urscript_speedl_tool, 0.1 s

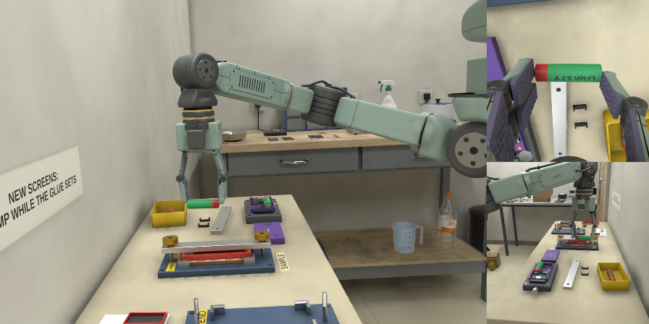R -91 211 863, 0 100 0, -100 0 8, 64. Base. Camera 314, -1 17 99, 100 4 0

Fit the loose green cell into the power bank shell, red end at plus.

speedl(in_tool([-0.128, -0.091, -0.005, 0.00, -0.01, -1.23]), a=5)
rq_move(140)
set_base([0.000, 0.000, 0.00])
